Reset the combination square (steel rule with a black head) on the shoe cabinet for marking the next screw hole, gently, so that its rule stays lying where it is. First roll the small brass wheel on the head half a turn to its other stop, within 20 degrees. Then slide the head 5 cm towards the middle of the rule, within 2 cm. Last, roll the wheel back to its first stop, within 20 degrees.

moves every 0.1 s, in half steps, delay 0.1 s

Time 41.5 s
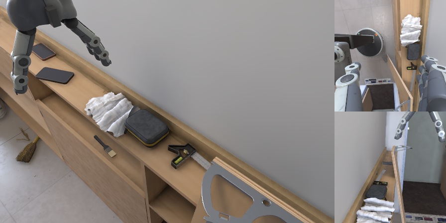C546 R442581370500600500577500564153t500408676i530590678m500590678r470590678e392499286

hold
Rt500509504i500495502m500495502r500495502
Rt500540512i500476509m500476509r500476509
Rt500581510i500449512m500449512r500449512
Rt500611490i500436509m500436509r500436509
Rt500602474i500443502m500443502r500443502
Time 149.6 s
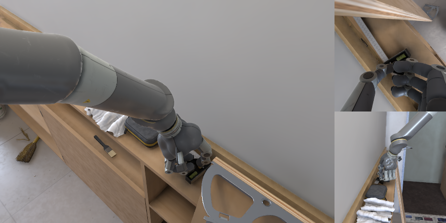C546 R522656360546589505411546502000t500499675i530514632m500515632r470514632e446528299

R504486519491500506500
R505484525488500507500t500501500
R499490519t500499499
hold
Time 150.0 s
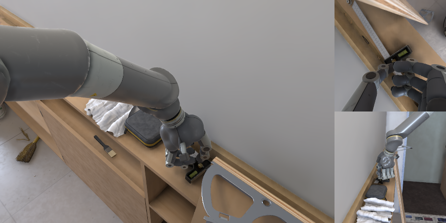C546 R522654363542591500409542499000t500501677i530514632m500515632r470514632e447530300

hold
hold
R502500501
hold
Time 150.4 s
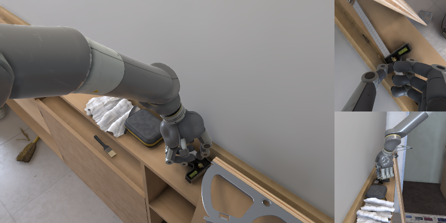C546 R522653364542591499409542499000t500500676i530514632m500515632r470514632e447530301

R498498499
R491490499
R481480499
R470466499
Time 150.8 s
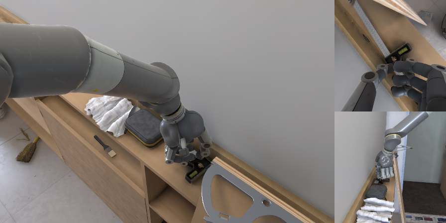C546 R522653364542591499409542499000t500500676i530514632m500515632r470514632e446530301

R461454497
R453444497
R449440497
R453444497
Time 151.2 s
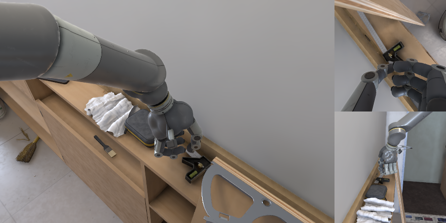C546 R513643364542591500409542499000t500500676i530514632m500515632r470514632e439522298

R458450498
R470464499
R478476500
R488488499
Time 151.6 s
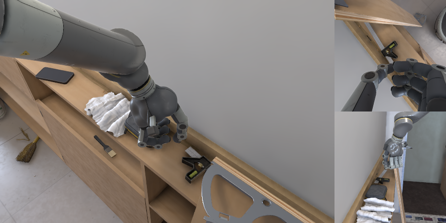C546 R504632363542591500409542499000t500500676i530514632m500515632r470514632e431514294

hold
hold
hold
Rt500495502i500501505m500501505r500501505
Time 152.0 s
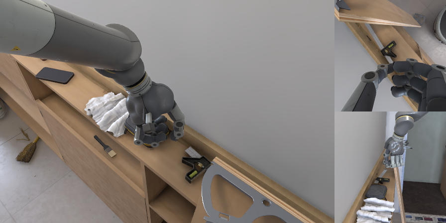C546 R503630363542591499409542499000t500500676i530514632m500515632r470514632e429513294

Rt500473508i500512525m500511525r500511525
Rt500446509i500541544m500540544r500540544
Rt500429503i500560539m500560539r500560539
Rt500436495i500561518m500561518r500562518
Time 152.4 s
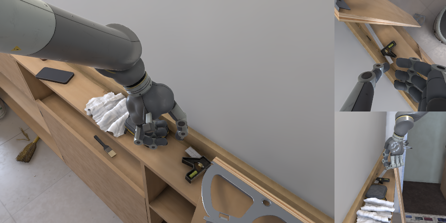C546 R503630363542591499409542499028t500477684i530528661m500528660r470528660e429513294

Rt500452490
Rt500474491i500516497
Rm500505499
Rt500495497i500502499
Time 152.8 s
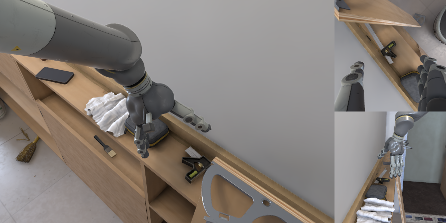C546 R503630363542591499409542499153t500412679i530589679m500588679r470589679e429513294

Rt500505502i500497502m500497501r500497501
Rt500540512i500478509m500481508r500480508
Rt500582510i500449513m500454512r500452512
Rt500613489i500436509m500439510r500437510
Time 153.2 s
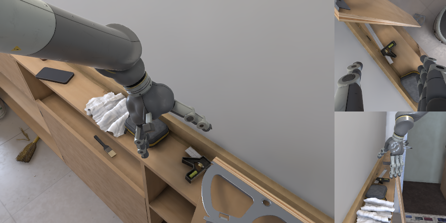C546 R503630363542591499409542499144t500418681i530584681m500585681r470585681e429513294

Rt500603473i500443502m500445504r500443503
hold
hold
Rt500517490i500493498m500486498r500493498
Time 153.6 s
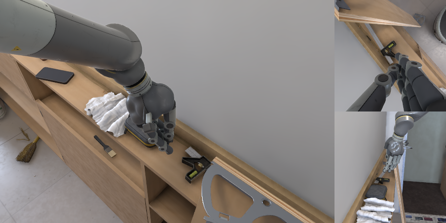C546 R503630363542591499409542499000t500520676i530518690m500536692r470519690e429513294

Rt500510492i500486489m500474489r500485488
Rt500493498i500495472m500471470r500494472
Rt500482500i500505453m500473450r500504453
Rt500475501i500513460m500480448r500512460
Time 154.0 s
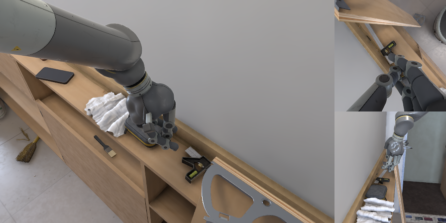C546 R503630363542591499409542499000t500523674i530500676m500535686r470501676e429513294

Rt500476505m500477457
Rt500487503m500489475r500506493
Rt500493501i500504496m500500494r500504496
Rt500497501i500502496m500501498r500502496
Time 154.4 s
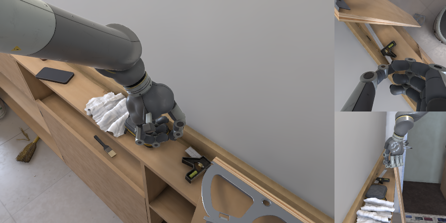C546 R503630363542591499409542499000t500501674i530512636m500516635r470512636e429513294

R504504501
R512514501t500500501m500499499
R523528501499502502500
R534540499t500501501
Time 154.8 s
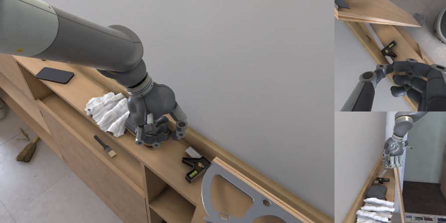C546 R504632363542591499409542499000t500498675i530514633m500516633r470514633e431514294

R545548502m500499499
R549556502
R550558501501502498500t500501500m500499499
R546554500
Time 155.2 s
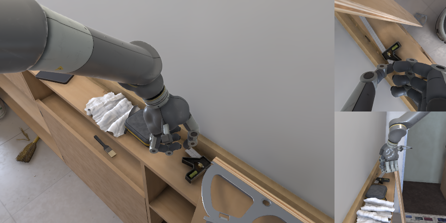C546 R513642364541591498409541500000t500499676i530514633m500515633r470514632e440522298

R536542500m500499500
R526528501
R514516500
R506508499
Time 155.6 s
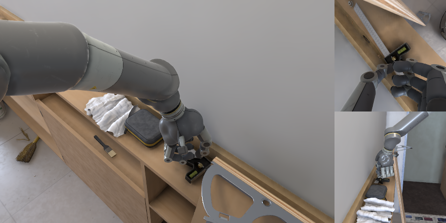C546 R522652364541591498409541500000t500500676i530514633m500515632r470514632e447530301

hold
hold
R500498500
hold
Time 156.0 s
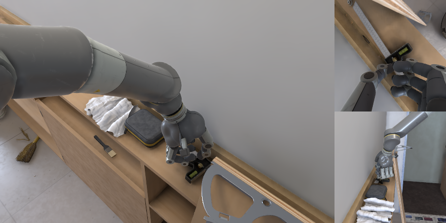C546 R523653364542591498409542500000t500500676i530514633m500514632r470514632e447531301

hold
R500504490508500498500
R498506482517500500500
R498506474520500499500
R499508477520500499500
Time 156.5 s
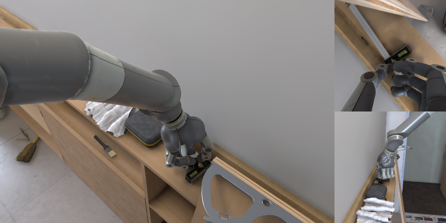C546 R523654361542591506409542504000t500500676i530514633m500514632r470514632e447529298

R497520486
R498528492504500501500
R497534493
R497544491502500501500t500500501
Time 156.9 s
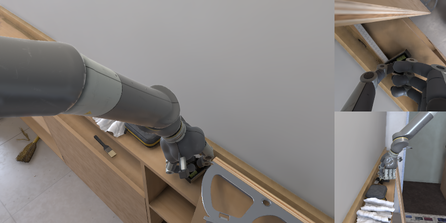C546 R523656359543589513410543507000t500499675i530514633m500514632r470514632e447528294

R497546491501500503500t500501501
R498542492499500504500t500502501
R500530493
R499516497t500503502
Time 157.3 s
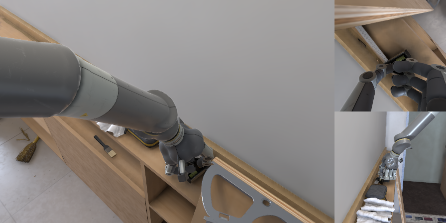C546 R522657359544588516410544508000t500498675i530514633m500514632r470514632e447527294

R501502503
R500490507495502504500t500503502
R501486516486500503500
R501488520480500501500t500501500
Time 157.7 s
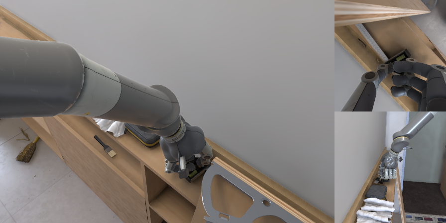C546 R522655360542590513409542507000t500500677i530514633m500514632r470514632e447527293

R499492523478500500500t500500499
R500494522480500501500t500499499
R501494513487500501500t500499499
hold
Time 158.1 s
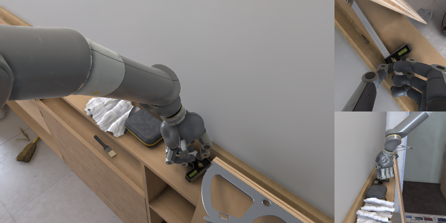C546 R522653364542591500409542500000t500501676i530514633m500514632r470514632e447530300

hold
hold
hold
R491490499
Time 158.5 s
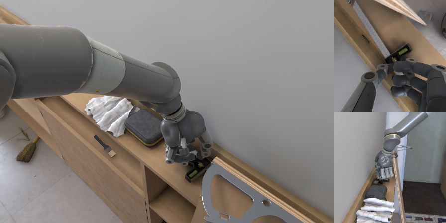C546 R522653364542591499409542500000t500500676i530514633m500514632r470514632e447531301

R481478499
R470464499
R461454497
R453446497
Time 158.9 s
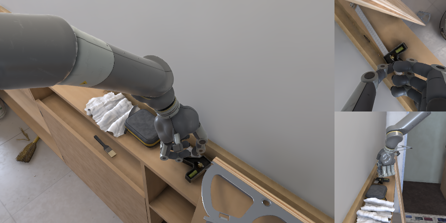C546 R517648364542591499409542500000t500500676i530514633m500514632r470514632e444527300

R448440498
R451442498
R458450498
R470464499
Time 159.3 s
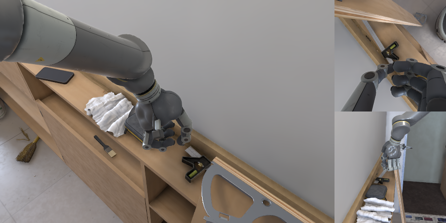C546 R507635363542591499409542500000t500500676i530514633m500514632r470514632e434517296

R478476500
R491488499
hold
R500500500
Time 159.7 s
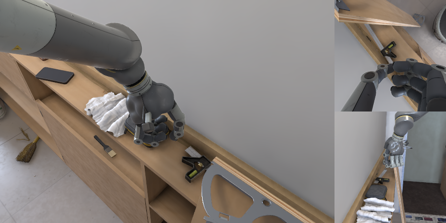C546 R503630363542591499409542500000t500500676i530514633m500514632r470514632e429514294

hold
Rt500499500
Rt500487505i500504513m500504513r500505513
Rt500457510i500525537m500524537r500525537
Rt500430506i500556544m500556544r500556544
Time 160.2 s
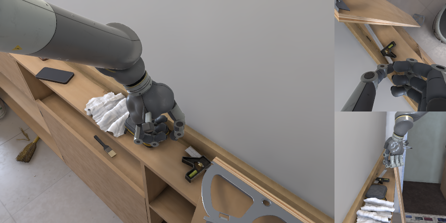C546 R503630363542591499409542500000t500498677i530515636m500515636r470515636e429514294

Rt500430499i500567529m500567529r500567529
Rt500443490i500546509m500546509r500546509
Rt500466490
Ri500509498m500509498r500509498
